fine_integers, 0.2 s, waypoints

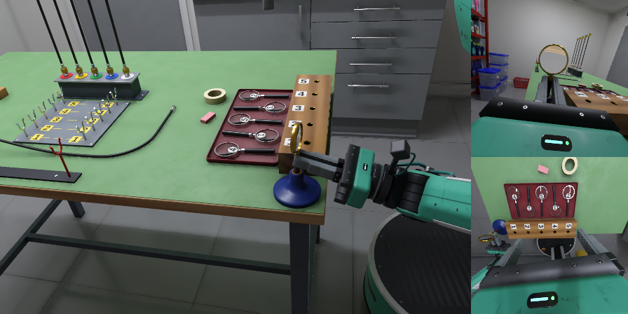R 578 -4 293, 0 0 -100, 0 -100 0, 110. L 530 278 82, 94 -27 22, -27 -96 0, 9. Camera 568 851 517, 11 -80 -59, -99 -7 -10
57820,-396,29346,31398,-22,-38,11000,52980,27837,8182,18230,-2565,22734,939

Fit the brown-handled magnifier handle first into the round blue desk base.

57795,-403,29359,31409,-24,-21,11000,52926,27784,7558,18259,-2555,22698,4
